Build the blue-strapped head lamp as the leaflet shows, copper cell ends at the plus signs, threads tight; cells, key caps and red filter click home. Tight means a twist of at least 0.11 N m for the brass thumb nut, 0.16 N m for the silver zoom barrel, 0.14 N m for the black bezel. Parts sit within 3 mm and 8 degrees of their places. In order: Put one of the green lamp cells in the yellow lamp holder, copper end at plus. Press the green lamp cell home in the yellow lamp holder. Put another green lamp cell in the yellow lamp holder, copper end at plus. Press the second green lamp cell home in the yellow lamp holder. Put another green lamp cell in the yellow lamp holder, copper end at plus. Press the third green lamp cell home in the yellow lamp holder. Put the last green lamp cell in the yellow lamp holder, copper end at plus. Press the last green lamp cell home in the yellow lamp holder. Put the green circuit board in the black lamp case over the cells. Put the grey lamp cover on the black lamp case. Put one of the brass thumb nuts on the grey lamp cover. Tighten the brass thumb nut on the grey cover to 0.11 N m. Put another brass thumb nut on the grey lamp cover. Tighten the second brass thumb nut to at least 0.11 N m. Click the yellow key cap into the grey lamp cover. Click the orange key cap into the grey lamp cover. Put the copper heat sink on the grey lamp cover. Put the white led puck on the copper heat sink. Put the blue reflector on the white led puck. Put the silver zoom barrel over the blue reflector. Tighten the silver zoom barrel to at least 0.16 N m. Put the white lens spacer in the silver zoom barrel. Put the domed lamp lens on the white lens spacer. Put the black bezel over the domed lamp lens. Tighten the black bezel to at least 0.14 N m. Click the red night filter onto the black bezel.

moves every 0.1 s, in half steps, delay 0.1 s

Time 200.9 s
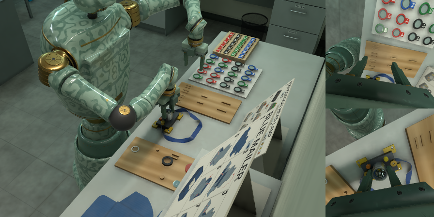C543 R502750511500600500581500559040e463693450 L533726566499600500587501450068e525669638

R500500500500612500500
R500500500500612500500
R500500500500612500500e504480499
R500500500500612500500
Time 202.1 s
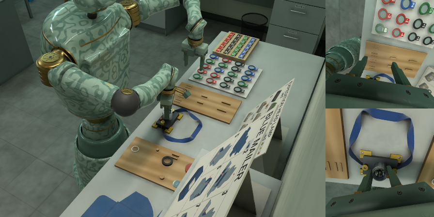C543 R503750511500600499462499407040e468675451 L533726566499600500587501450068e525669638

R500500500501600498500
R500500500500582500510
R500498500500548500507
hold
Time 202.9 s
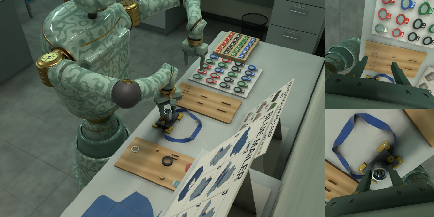C543 R503750510500600499414500448047e468671452 L533726566499600500587501450068e525669638

R500500500500400500500
R498498499500392500500e494534492
R497498501500388500500
R499500502500386500500
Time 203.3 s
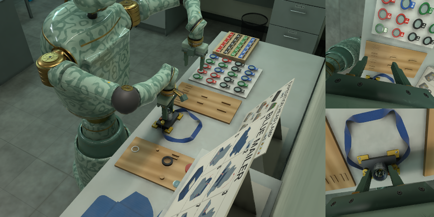C543 R502750510500600500474500403047e467678451 L533726566499600500587501450068e525669638

R500500500500388500500
R500500500500388500500
R498500499500388500500
R498500499501388498500
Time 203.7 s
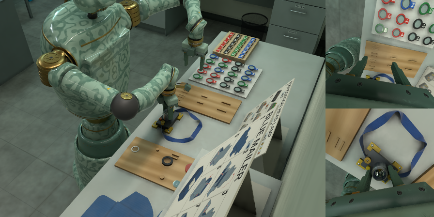C543 R503750511500600500557500418047e466683450 L533726566499600500587501450068e525669638

R499500502499388497500e494532500
R499500502498386499500
R499500502500386500500
R500498500500388500500
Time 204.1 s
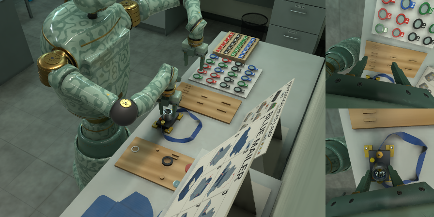C543 R502751511500600499599500489047e464690450 L533726566499600500587501450068e525669638

R498500499500388500500
R498500499500388500500
R498500499501388498500e491530503
R500500500501388498500
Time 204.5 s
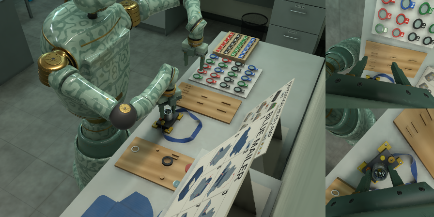C543 R502750510500600500573501568047e463695450 L533726566499600500587501450068e525669638

R500500500498386499500
R500498500498388499500e493528508
R499498502500388500500
R497500501500388500500
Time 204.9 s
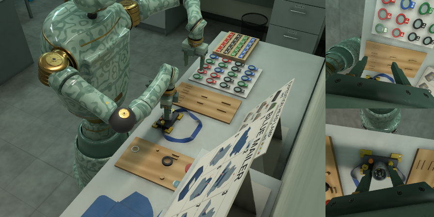C543 R502750511500600499496501600047e461701452 L533726566499600500587501450068e525669638

R498500499501388498500
R500500500501388498500
R500500500500388500500e492528512
R499500502500390500500
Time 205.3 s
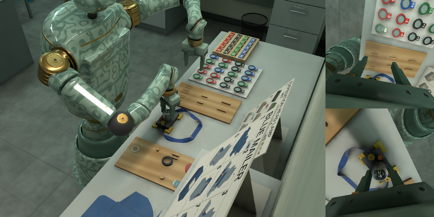C543 R502751510500600499422501562047e460706454 L533726566499600500587501450068e525669638

R497500501500400500500
R498500499500418500500
R500498500500452500500
R500500500500484500483
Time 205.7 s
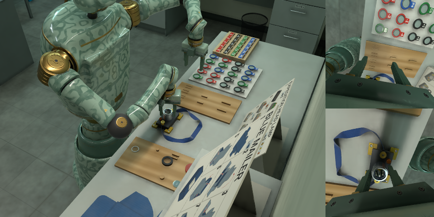C543 R502751511500600500400500499047e458710456 L533726566499600500587501450068e525669638

hold
hold
hold
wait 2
R498500499500542500500e503496499
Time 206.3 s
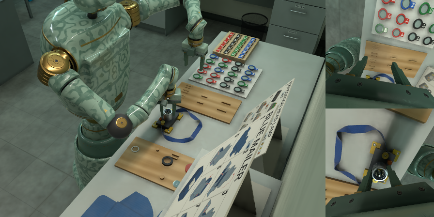C543 R502751511500600500400500496040e458710456 L533726566499600500587501450068e525669638

R498500499500584500500
R498500499500602500500
R498500499500608500500
R500500500500612500500e508478494
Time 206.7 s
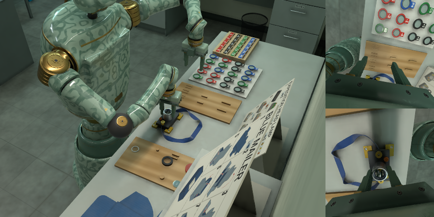C543 R502751511500600500416500555040e460705453 L533726566499600500587501450068e525669638

R499500502500612500500
R499500502500612500500
R500500500500612500500
R498500499500612500500e506480494
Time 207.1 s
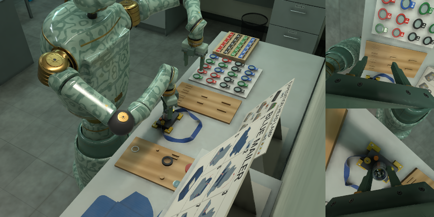C543 R502751511500600499487501599040e462700452 L533726566499600500587501450068e525669638

R498500499500614500500
R500500500500612500500
R500500500500612500500
R500500500500612500500
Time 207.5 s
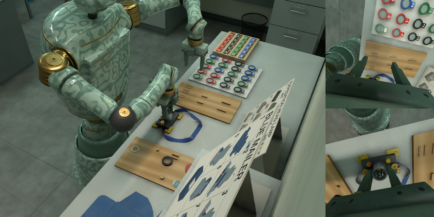C543 R502751511500600499567501575040e463694450 L533726566499600500587501450068e525669638

R500500500502612501500e505480497
R500500500500614500500
R500500500500614500500
R500500500500612500500
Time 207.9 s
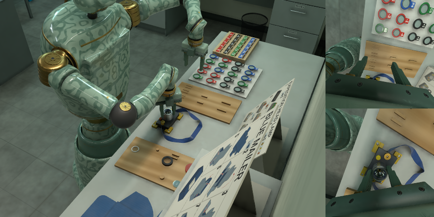C543 R502751511500600499600500498040e465688450 L533726566499600500587501450068e525669638

R500500500500612500500e504480499
R500500500500614500500
R500500500500612500500
R500500500500612500500
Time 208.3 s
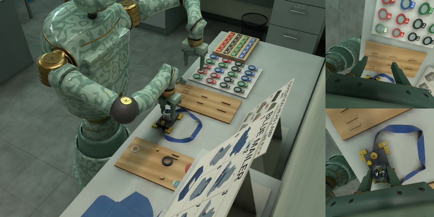C543 R502751511500600499564500423040e466683450 L533726566499600500587501450068e525669638

R500500500500612500500
R500500500500612500500e505476504
R500500500500614500500
R500500500500614500500
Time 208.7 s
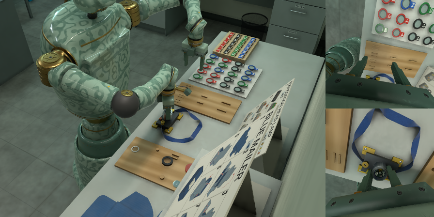C543 R502751511500600499483499401040e467677451 L533726566499600500587501450068e525669638

R500500500500610500500
R500500500500598500500e503480505
R500500500500582500510
R500500500500548500507
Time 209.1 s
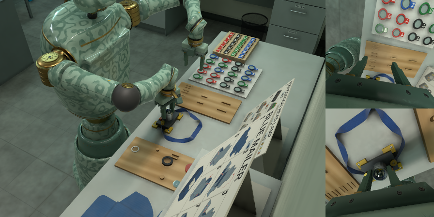C543 R503751511500600500418500442041e468672452 L533726566499600500587501450068e525669638

R500498500500516500500
hold
R498498499500492500500
R498500499500458500500
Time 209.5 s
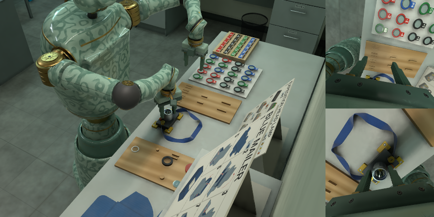C543 R503751511500600500411500454047e468671452 L533726566499600500587501450068e525669638

R499500502501420498500
R500498500501400498500
R498500499500392500500
R497500501500388500500
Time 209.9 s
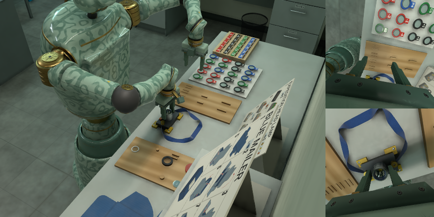C543 R503751511500600500454500411047e467676451 L533726566499600500587501450068e525669638

R499500502498388499500e495532496
R500500500498388499500
R500500500500390500500
R500498500500390500500
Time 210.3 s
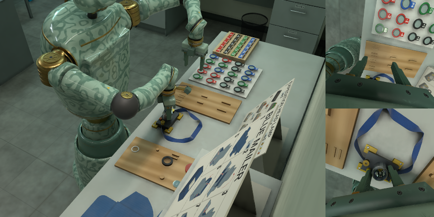C543 R503751511500600500537500407047e466683450 L533726566499600500587501450068e525669638

R498498499500388500500
R498500499500386500500
R499500502500388500500e494532500
R499500502501390498500
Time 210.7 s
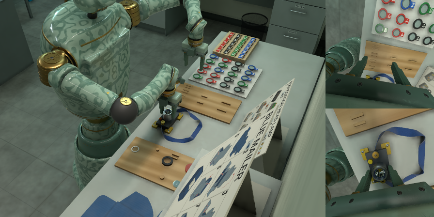C543 R502751511500600500594500467047e465688450 L533726566499600500587501450068e525669638

R498500499499388497500
R498500499498388499500
R500500500500390500500
R500500500500400500500
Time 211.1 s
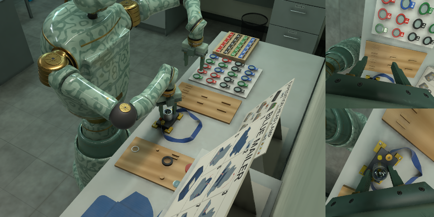C543 R502751511500600499587501550047e463694450 L533726566499600500587501450068e525669638

R500500500500418500500e492522504
R499498502501452498500
R497500501501484498483
R498500499
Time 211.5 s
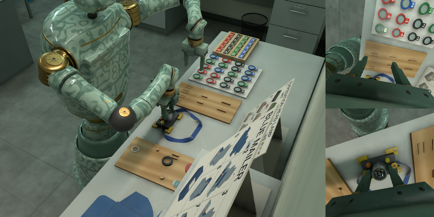C543 R502751511500600500552500585047e462697451 L533726566499600500587501450068e525669638

hold
hold
hold
hold
